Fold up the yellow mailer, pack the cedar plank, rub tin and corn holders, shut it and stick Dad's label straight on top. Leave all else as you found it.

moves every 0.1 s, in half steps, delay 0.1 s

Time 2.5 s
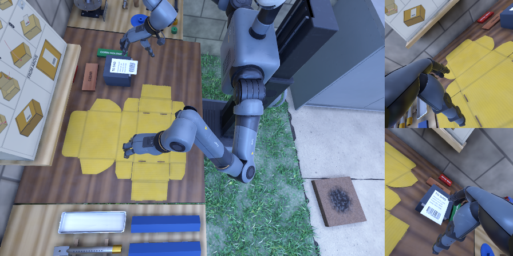C566 R467681412500600500400500505096t517487622i529606624m506607625r482607621e510641498 L484679307500600499600500496096t517513622i529394623m506393625r482393621e575690291

hold
B499500497
B495500489
B490500476
R503498503 L503498503 B484501464
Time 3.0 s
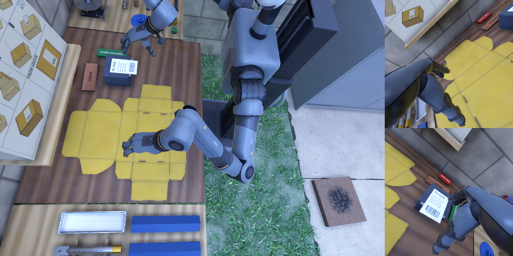C566 R469681415500600500400500508096t517487622i529606624m506607625r482607621e515641501 L482679310500600499600500493096t517513622i529394623m506393625r482393621e573690292

B480501454
R503498503 L500498503 B476501446
B473502439
B470502432
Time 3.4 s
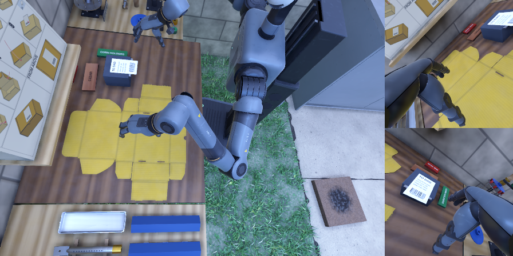C566 R482681435500600500403500524096t517487622i529606623m506607625r482607621e541641511 L478679328500600499597500477096t517513622i529394623m506393625r482393621e564690296

L501498501 B467502428
R501500501 B466502425
B466503423
L500500500 B466503423
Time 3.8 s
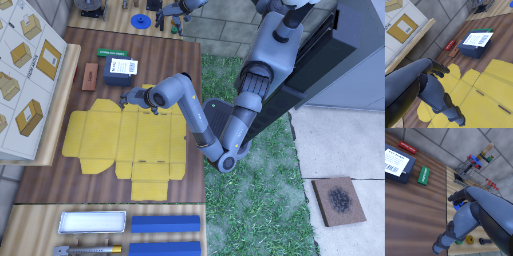C566 R506681458500600500411500546096t517487622i529606623m506607625r482607621e581641519 L477679355499600499589500455096t517513622i529394623m506393625r482393621e553690303

R500500500 B467502427
B468502432
B471502436
B474502442
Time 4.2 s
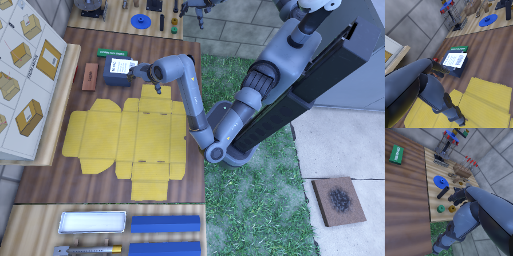C566 R532681474500600500423500564096t517487622i529606624m506607625r482607621e618641517 L482679380499600499577500437096t517513622i529394623m506393625r482393621e545690313

B478501451
L499502499 B482501462
R497500497 B487501471
B492501482
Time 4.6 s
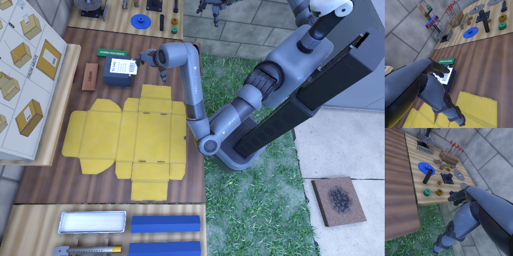C566 R549681480500600500432500573096t517487622i529606623m506607625r482607621e640641512 L487679393499600500569500427096t517513622i529394623m506393625r482393621e542690319

L499500499 B496501493
B493501499
R499500499 B482501500
B468501500
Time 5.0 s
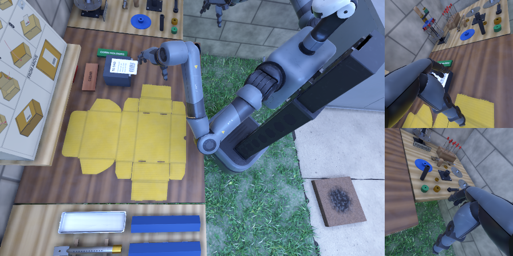C566 R553682479501600500433501574096t517487622i529606623m506607625r482607621e645641509 L490680393500600499567500426096t517513622i529394623m506393625r482393621e544690317

B457500503
B448500505
B442500503
B439500501
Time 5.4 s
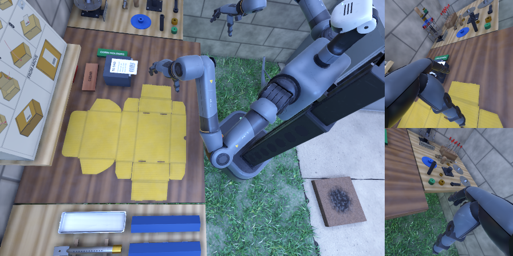C566 R568681462500600500433500574096t517487622i529606623m506607625r482607621e659641493 L505679376499600499567500426096t517513622i529394623m506393625r482393621e559690301

B439500502
B442500502
B449500502
B458500501
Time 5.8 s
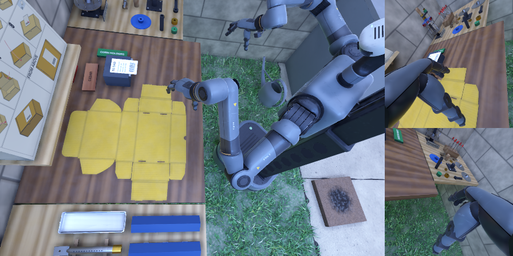C566 R586681443500600500433500574096t517487622i529606623m506607625r482607621e676641474 L523679357499600500568501426096t517513622i529394623m506393625r482393621e576690282

B469500501
B482500501
B494500503
B500500507
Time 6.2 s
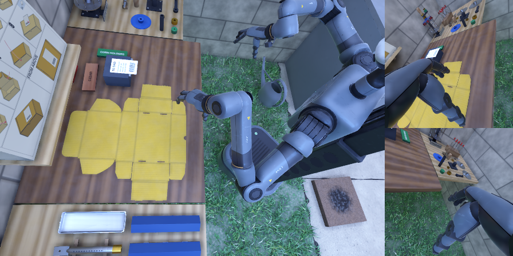C566 R591681435500600500432500574096t517487622i529606623m506607625r482607621e682641467 L529679349499600500568501427096t517513622i529394623m506393625r482393621e582690275

B501500516
B501500528
R500498494 L503498494 B500500540
L500500494 B500500549
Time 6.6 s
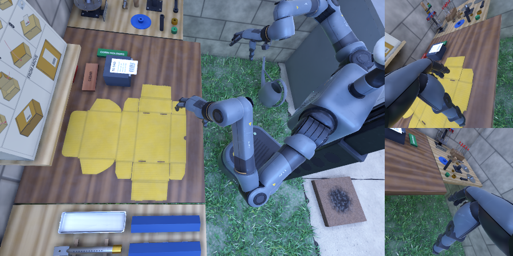C566 R584681428500600500427500568096t517487622i529606623m506607625r482607621e672641467 L529679338499600499574500432096t517513622i529394623m506393625r482393621e588690267

B500500557
B500500564
R500498500 B500500570
B500500575
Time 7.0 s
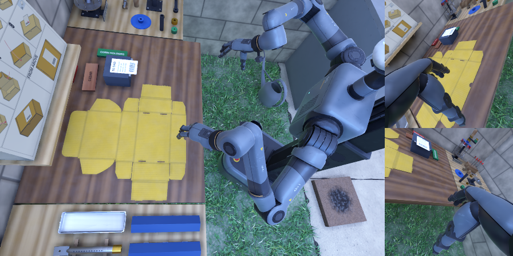C566 R569681409500600500415500553096t517487622i529606623m506607625r482607621e648641463 L533679309499600499585500448096t517513622i529394623m506393625r482393621e605690251

L500500497 B500500578
B500500579
R500500500 B499500578
B499500576
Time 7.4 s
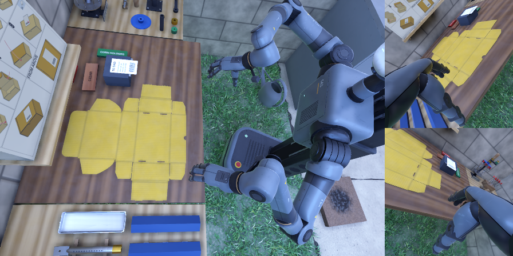C566 R557681381500600500405500531096t517487622i529606623m506607625r482607621e621641453 L545679275500600499595500469096t517513622i529394623m506393625r482393621e629690236

B500500573
B500500568
B500500561
B500500553
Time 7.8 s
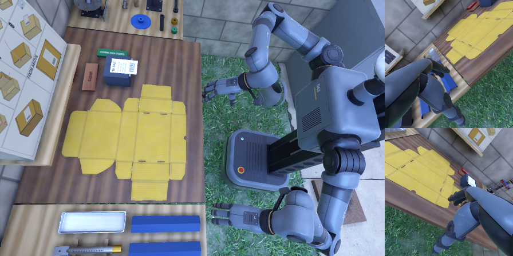C566 R552681354500600500401500511096t517487622i529606623m506607625r482607621e600641438 L563679248500600499599500490096t517513622i529394623m506393625r482393621e653690228

L500498503 B500500544
B499500534
R500500503 B499500523
L500500503 B500500513
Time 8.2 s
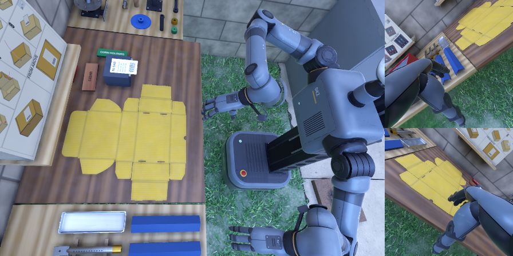C566 R552681340500600500400500500096t517487622i529606623m506607625r482607621e590641429 L575679236500600499600500501096t517513622i529394623m506393625r482393621e666690226

R501500504 L498500504
L497500503
hold
hold
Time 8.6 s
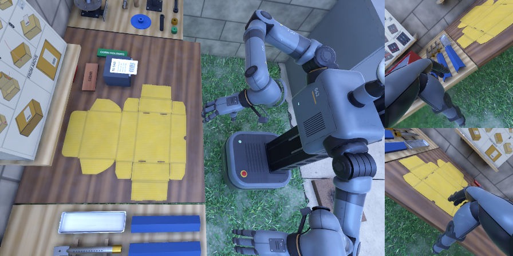C566 R552681340500600500400500499096t517487622i529606623m506607625r482607621e590641428 L575679236500600499600500502096t517513622i529394623m506393625r482393621e667690226

hold
hold
hold
R500492500e500492500 L500492500e500492500
R500476500e500478500 L500478500e500478500
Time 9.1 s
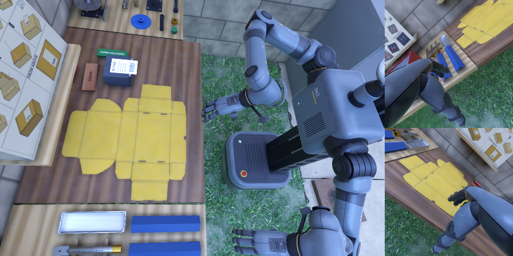C566 R552681340500600500400500499096t517487622i529606623m506607625r482607621e590641429 L575679236500600499600500502096t517513622i529394623m506393625r482393621e667689226

R500462500e500464500 L500462500e499464499
R501452501e500456500 L501450501e494456497
R501452501e500456500 L501452501e496456498
R500456500e500458500 L500458500e500458500
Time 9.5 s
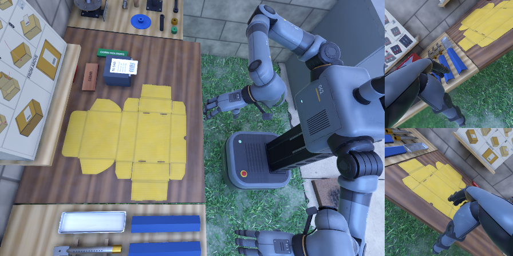C566 R553672340500600500400500499096t517487622i529606623m506607625r482607621e590632429 L575670236500600499600500502096t517513622i529394623m506393625r482393621e666681225

R500460500e500460500 L500460500e500460500
R500460500e500460500 L500460500e500460500
R500460500e500460500 L500458500e500460500
R500466500e500462500 L500466500e503462503
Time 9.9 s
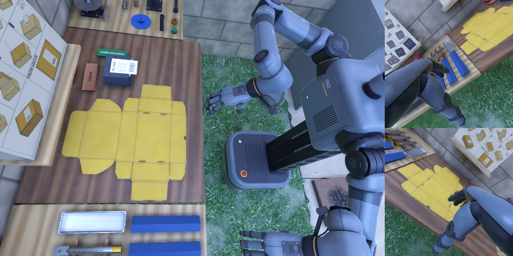C566 R552662340500600500400500499096t517487622i529606623m506607625r482607621e590623428 L575661236500600499600500502096t517513622i529394623m506393625r482393621e666671225

R500482500e499474501 L501480501e507474504
hold
R500500500
hold
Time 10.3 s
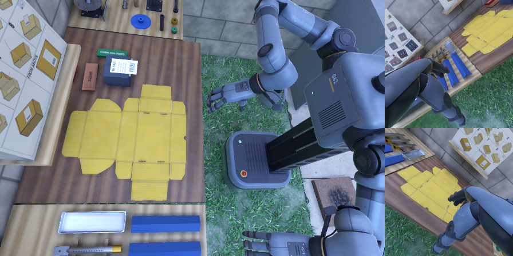C566 R553659340500600500400500499096t517487622i529606623m506607625r482607621e590620429 L575657236500600499600500502096t517513622i529394623m506393625r482393621e667668226

hold
hold
hold
R504502496496500496500
R512506486489502491500
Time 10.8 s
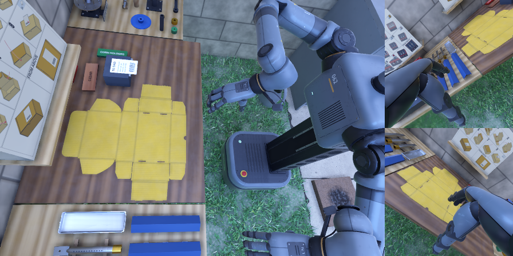C566 R553659340500600500400500499096t517487622i529606623m506607625r482607621e590619429 L575657236500600499600500502096t517513622i529394623m506393625r482393621e667668226

R520508478482504487500
R528512471475506479500e500516503
R535512464467508474500e503518509 L500500500
R544506456460512466500e501532507
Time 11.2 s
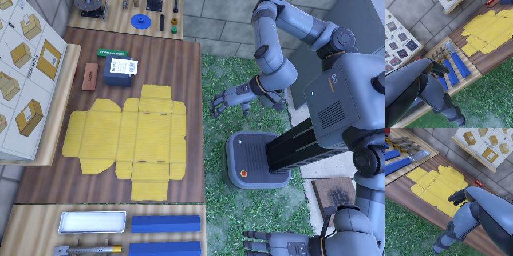C566 R558661333513598484401513501096t517487622i529606623m506607625r482607621e590624429 L575657236500600499600500502096t517513622i529394623m506393625r482393621e667668226

R550498451453514459500e503542506
R554490446449518452500e504546507
R554476444445524442500e505548506
R550458445441530432500e510552513
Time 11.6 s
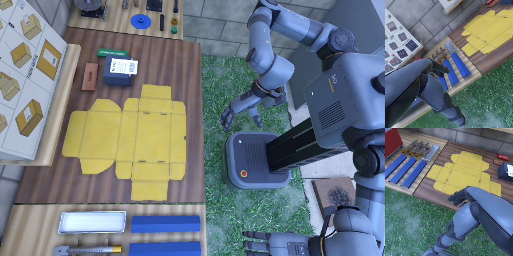C566 R570660321538577448411546503096t517487622i529606623m506607625r482607621e590633431 L575657236500600499600500502096t517513622i529394623m506393625r482393621e667668226

R541440450437534422500e512556510
R527422461436538412500e518566513
R505406476436542400500e522568512
R478400494435544391500e528572512
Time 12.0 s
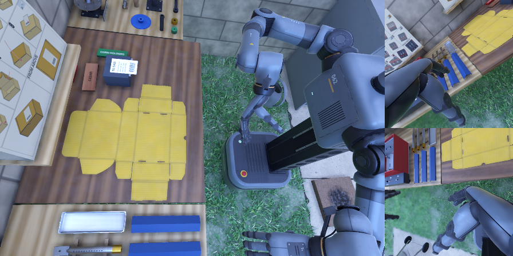C566 R578643309546514412454588490096t517487622i529606623m506607625r482607621e594646433 L575657236500600499600500502096t517513622i529394623m506393625r482393621e667668226

R446398515437544381500e532574511
R415406541436542371500e539576512
R388426567435540364500e545576513
R361452592434536357500e548572510
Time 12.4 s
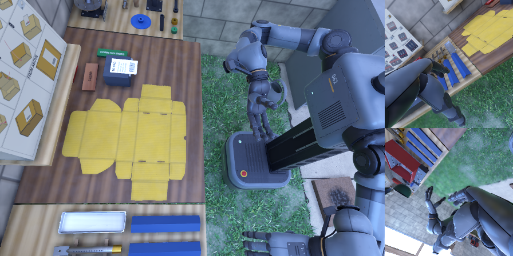C566 R562619314493448415529581449096t517487622i529606623m506607625r482607621e602661436 L575657236500600499600500502096t517513622i529394623m506393625r482393621e667668226

R341478608429532352500e547566503
R330508611426532355500e536554494
R331532601430532365500e522540485
R345548586437532381500e503522477
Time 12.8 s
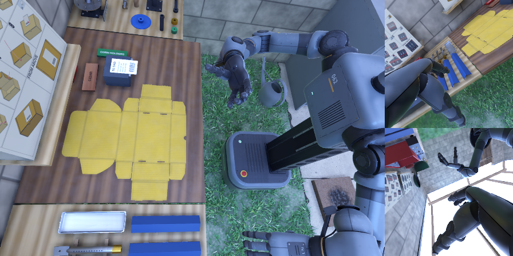C566 R524618339419464454553488416096t517487622i529606623m506607625r482607621e609672436 L575657236500600499600500502096t517513622i529394623m506393625r482393621e667668226

R362556575445536398500
R379558570456540412500
R396556570464542421500e478490477
R413558568470542427500e474486475
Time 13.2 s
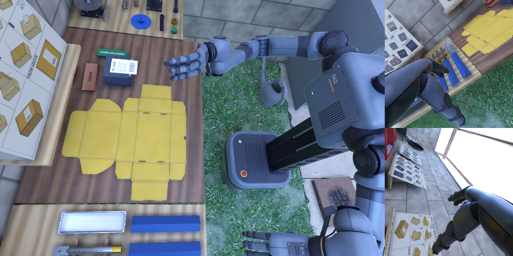C566 R495632357404521484498433425096t517487622i529606623m506607625r482607621e605671431 L575657236500600499600500502096t517513622i529394623m506393625r482393621e667668226

R432562562474540431500e474484475
R450564558476538434500
R469564551479536437500
R483562543481536439500
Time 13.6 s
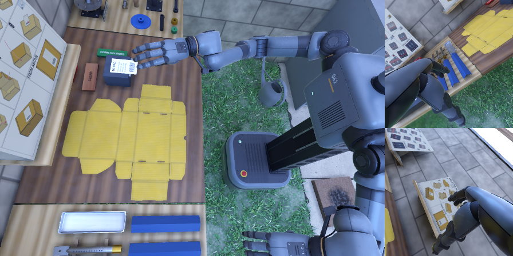C566 R482648371424565501444435448096t517487622i529606623m506607625r482607621e600667427 L575657236500600499600500502096t517513622i529394623m506393625r482393621e667668226

R498558535482534443500
R508552529485530446500
R516546523487528449500e482478484
R522540518490524454500e483478488
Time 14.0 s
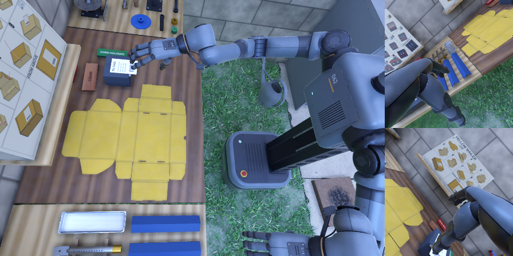C566 R483661379459591504411462474096t517487622i529606623m506607625r482607621e596663422 L575657236500600499600500502096t517513622i529394623m506393625r482393621e667668226

R526534514491522459500e486482488
R529528511493520463500e488484487
R528522506495516466500e490486487
R527516505497512470500e489486488
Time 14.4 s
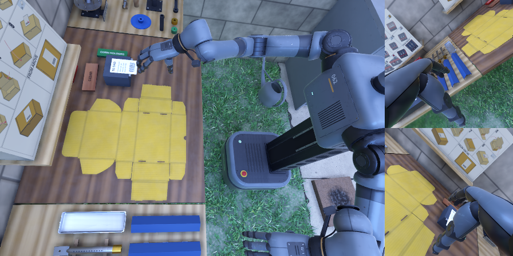C566 R490669382489599502401489492096t517487622i529606623m506607625r482607621e593660419 L575657236500600499600500502096t517513622i529394623m506393625r482393621e667668226

R523512503496510476500e492488491
R518508502499508482500
R516504502499506487500
R510502502500504492500
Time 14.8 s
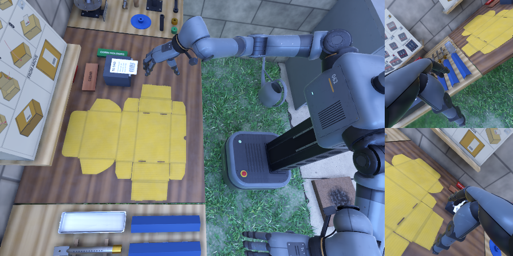C566 R496672383506600500400506499096t517487622i529606623m506607625r482607621e592658418 L575657236500600499600500502096t517513622i529394623m506393625r482393621e667668226

R504502502
hold
hold
R499502501 L494502503
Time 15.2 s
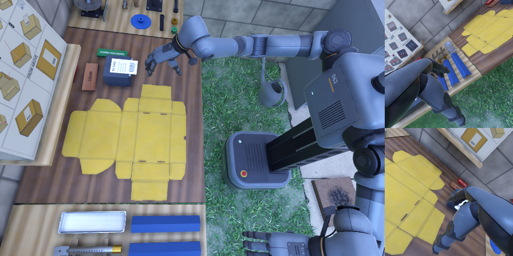C566 R497672383509600500400509500096t517487622i529606623m506607625r482607621e592658418 L575657236500600499600500502096t517513622i529394623m506393625r482393621e667668226

R492516500 L461516517
R483532499 L427530533500500497500
R479540501499500499500 L412538541
R479542501 L410538541501502499500
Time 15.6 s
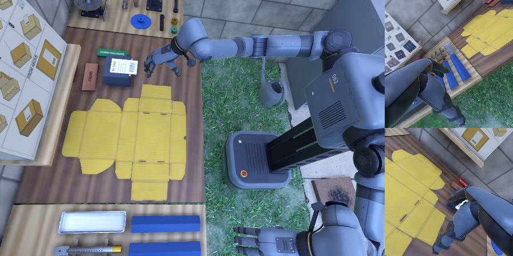C566 R495676383509600500400509500096t517487622i529606623m506607625r482607621e592659416 L565661241502600499600499502096t517513622i529394623m506393625r482393621e659664224

R482540498 L411538543501502499500
R483538499 L412538544
R482538501 L412538544500500500500
R480538499 L411538543
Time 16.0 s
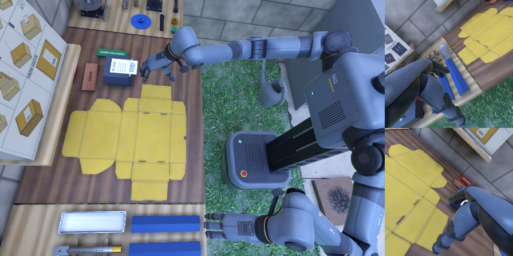C566 R490685383509600500400509500096t517487622i529606623m506607625r482607621e591659413 L546670250504600499600496501096t517513622i529394623m506393625r482393621e644660224

R480538499 L411538543500502500500
R482538501 L412538544501502499500
R483538499499502501500 L411538545
R484540501 L411540545500500500500
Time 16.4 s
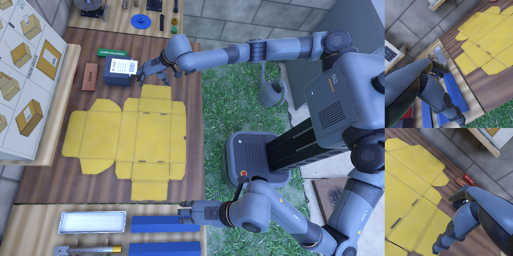C566 R486694383509600500400509500096t517487622i529606623m506607625r482607621e590659410 L526678258506600500600494500096t517513622i529394623m506393625r482393621e626661232

R486540500 L412540544500502500500
R487540498 L412540544500502500500
R490536501 L412540544500500500500
R493532501 L414538546500500500500
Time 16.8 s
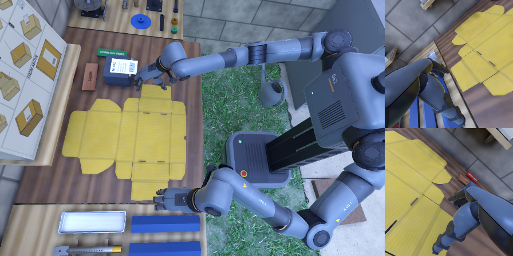C566 R483703383509600499400509501096t517487622i529606623m506607625r482607621e590659406 L507687267507600500600493500096t517513622i529394623m506393625r482393621e610661246

R494526500 L414538546501502499500
R497522500 L415544544
R499518499 L427558536
R500516500 L444570525499500501500
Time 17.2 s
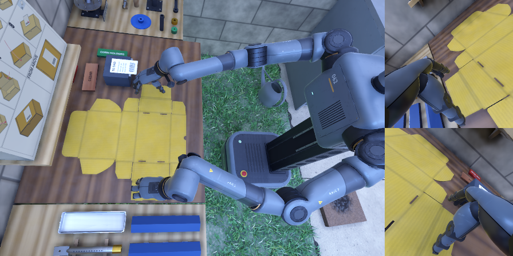C566 R482709383509600499400509501096t517487622i529606623m506607625r482607621e590659404 L488696276509600501600491499096t517513622i529394623m506393625r482393621e595655265

R500512500 L468566513
R500514500 L486556505
R501514499 L496546501
R500512500 L499536501
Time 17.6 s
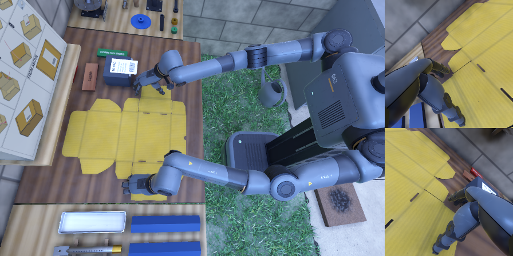C566 R482712383509600499400509501096t517487622i529606623m506607625r482607621e590659402 L482709278509600500600491499096t517513622i529394623m506393625r482393621e591653276

R501508501 L499520501
hold
L503516500
Lm500497501
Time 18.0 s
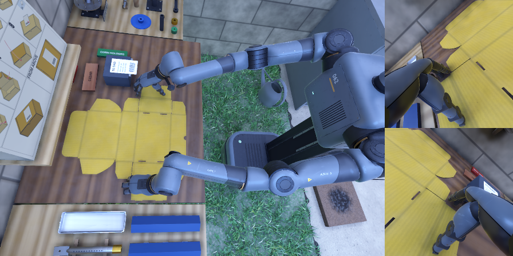C566 R483713383509600499400509501096t517487622i529606623m506607625r482607621e590659402 L481711278507600500600493499096t517513622i529394623m506395624r482393621e591654277

hold
Lm500495501
Lm500495500
R494504500 Lm500494500
R493506498 Lm500493499
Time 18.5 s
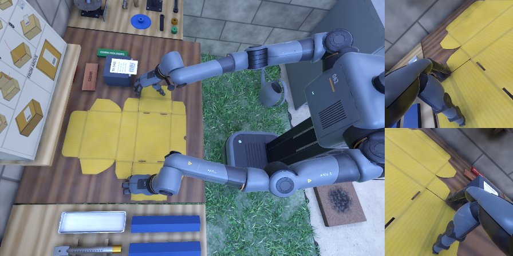C566 R482713383509600499400509501096t517487622i529606623m506607625r482607621e590659402 L481711278506600499600494499096t517513622i529394623m506396625r482393621e591654277

hold
Lm500492499
hold
Lm500493499
R503504503 L508512503
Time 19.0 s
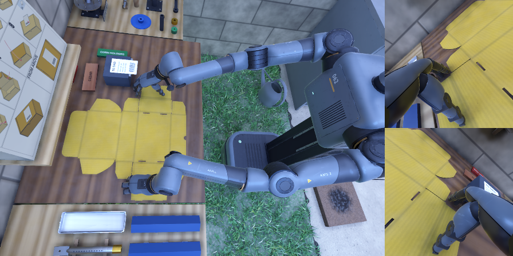C566 R482713383509600499400509501096t517487622i529606623m506607625r482607621e590658401 L481711278506600499600494499096t517513622i529394623m506394624r482393621e591654277

R515506510 L520504509
R523508519 L528500518m500495500
R526502528 L529498528m500500501
R526500533 L527496532m500502501
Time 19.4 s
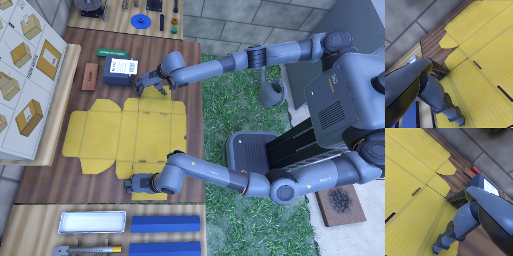C566 R485714385509600499400509501096t517487622i529606623m506607624r482607621e592664407 L484711280507600500600493499096t517513622i529393623m506386623r482393621e595659271

R524500535e520518544 L527498532m500505501
R524502535 L525500532m500505501
R523502533 L523500533m500506501
R532502528m500499500 L532500531m500505501
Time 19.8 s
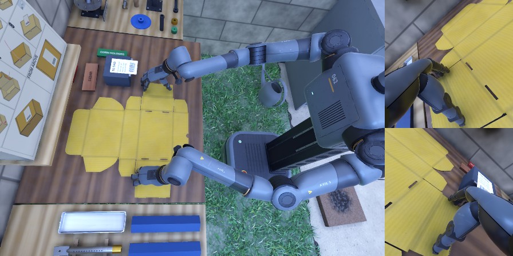C566 R491714393508600499400508501096t517487622i529606623m506608624r482607621e598670419 L490711288508600500600492499096t517513622i529394623m506390624r482393621e599665267

R549502523 L544502527m500505500
R563502515m500498501 L559500516
R573502508 L572500506e547530450
R581502501 L579500500e552526448
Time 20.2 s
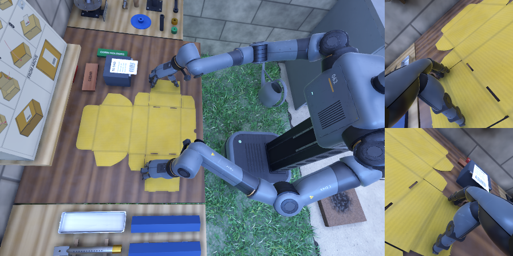C566 R502714397508600499400508501096t517487622i529606623m506609624r482607621e609677428 L502711293508600500600492499096t517513622i529394623m506394624r482393621e608672258

R582502500m500497501 L581500498m500499500
R581502501 L581498498
R579502500m500497500 L581498498499498499500
R578504498 L578498498m500499500
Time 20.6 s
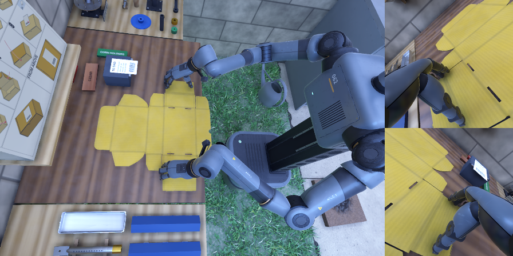C566 R518714397508600499400508501096t517487622i529606623m506608625r482607621e619683434 L517711293508600500600492499096t517513622i529394623m506394624r482393621e617676251

R574504499 L575500498
R561502500 L564500498
R547502500 L545500499
R528504501 L527500499
